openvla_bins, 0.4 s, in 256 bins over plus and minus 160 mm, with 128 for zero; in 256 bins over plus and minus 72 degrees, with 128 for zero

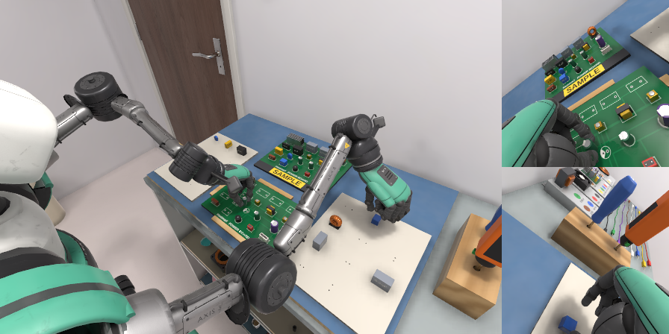R 305 105 582, 9 76 64, 71 40 -58, 21, tips 15 21 124, 15 71 125, 7 44 74, -10 40 66, -21 39 59. L -22 88 667, 12 77 62, -63 54 -55, 0, tips 16 -38 125, 21 -62 127, 6 -44 74, -10 -40 66, -21 -39 59. Base. Camera 551, -10 -76 -64

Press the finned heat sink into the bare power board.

128 128 128 128 128 128 57 128 128 128 128 128 128 128 128 128 128 128 128 128 128 128 95 95 155 127 119 112 0 128 128 128 128 128 128 128 128 128 128 128 128 128 128 128 128 128 128
